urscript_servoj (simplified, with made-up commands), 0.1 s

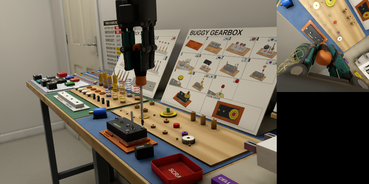R joints 102 41 78 107 -82 -84 -127, 716 -123 203, 0 0 -100, 20 -98 0, 30. Torso joints 708. Camera 213 -556 291, 73 64 -24, 65 -76 -6
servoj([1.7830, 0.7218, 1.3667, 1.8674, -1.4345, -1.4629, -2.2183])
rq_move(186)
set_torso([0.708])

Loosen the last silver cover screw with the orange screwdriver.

servoj([1.7999, 0.7212, 1.3457, 1.8708, -1.4279, -1.4488, -1.7704])
rq_move(207)
